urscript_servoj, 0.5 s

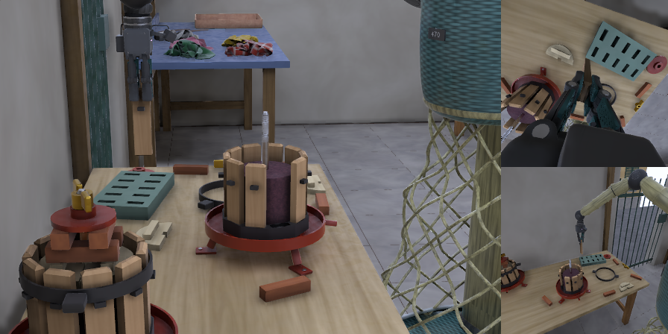R joints 124 12 22 76 -31 -55 47, 902 -175 1034, 0 0 -100, -41 -91 0, 13. Torso joints 713. Base. Camera 1421 1436 1363, -42 -86 -29, -90 44 0
servoj([2.1559, 0.2037, 0.3916, 1.3256, -0.5444, -0.9624, 0.8229])
rq_move(225)
set_torso([0.713])
set_base([0.000, 0.000, 0.0000])

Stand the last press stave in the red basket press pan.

servoj([2.2122, 0.0767, 0.4887, 1.3445, -0.5197, -1.0033, 0.8713])
rq_move(254)
set_base([0.000, 0.000, -0.0003])
